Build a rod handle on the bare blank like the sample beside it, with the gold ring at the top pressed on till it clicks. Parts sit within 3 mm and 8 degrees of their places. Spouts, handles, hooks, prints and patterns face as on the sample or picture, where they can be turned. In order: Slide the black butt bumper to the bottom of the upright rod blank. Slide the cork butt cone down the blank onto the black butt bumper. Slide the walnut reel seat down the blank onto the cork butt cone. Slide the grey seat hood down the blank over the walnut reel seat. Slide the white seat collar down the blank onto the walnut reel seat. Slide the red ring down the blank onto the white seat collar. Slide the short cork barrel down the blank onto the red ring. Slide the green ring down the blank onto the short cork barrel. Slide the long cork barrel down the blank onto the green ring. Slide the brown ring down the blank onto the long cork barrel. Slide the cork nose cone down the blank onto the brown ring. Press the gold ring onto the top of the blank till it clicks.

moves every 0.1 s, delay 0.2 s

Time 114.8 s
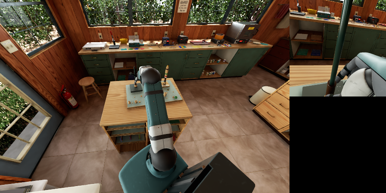C545 R476652459453586521540500591017t515525624i515569626m506543573e505564345

R538499474500505500500
R540500470499505499500
R540502468499506499500
R540503467499506499500
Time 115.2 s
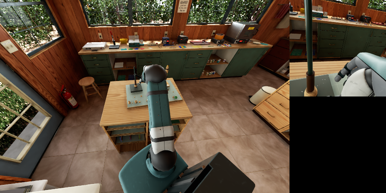C545 R489651451455586524546500589022t515521624i515573626m506543574e510557340

R540503467499506499500
R539504467499506499500
R538505466499507499500
R538505466499507499500
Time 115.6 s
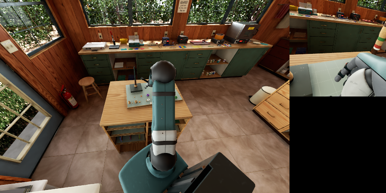C545 R506652437458587527554500584022t515521624i515573626m506543575e516549331

R539505465499507499500
R539506465499507499500
R538507466499508499500
R537508466499508500500
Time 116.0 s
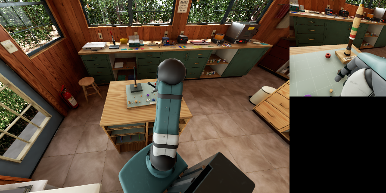C545 R523654422462587531562500578022t515521624i515573626m506543575e522544324

R535510469499508500500
R530511474500507500500
R519511484500505500500
R509509493
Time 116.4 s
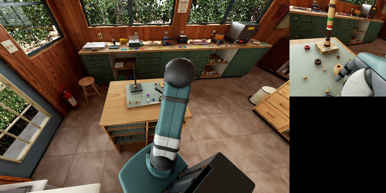C545 R538658407466588534571500570022t515521624i515573626m506543575e526541318

R503506498
hold
hold
hold
